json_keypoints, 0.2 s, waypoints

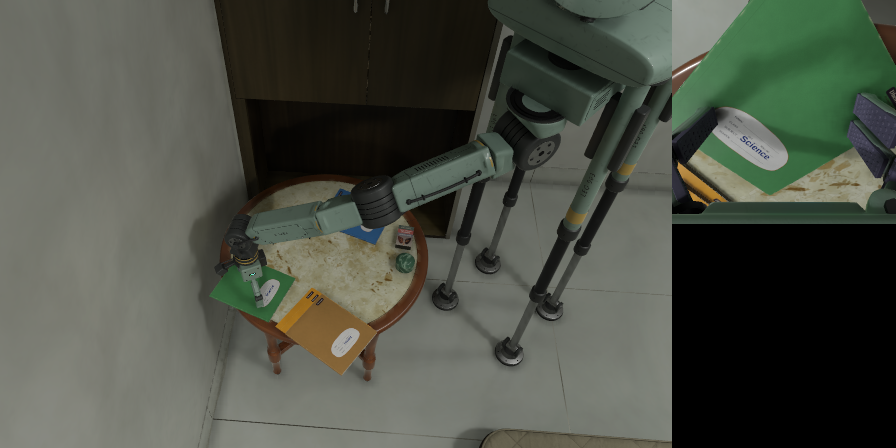R 751 -389 526, 0 0 -100, -37 -93 0, 120. Base. Camera 1202 410 1933, -43 -45 -79, -72 69 0
{"arm": {"points": [751.5, -389.5, 646.3, 777.1, -324.3, 526.3, 725.2, -454.2, 526.2]}, "base": [0.0, 0.0, 0.000]}

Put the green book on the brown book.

{"arm": {"points": [740.4, -393.2, 639.5, 765.6, -327.8, 519.5, 714.9, -458.3, 519.4]}, "base": [-0.1, 0.1, 0.000]}
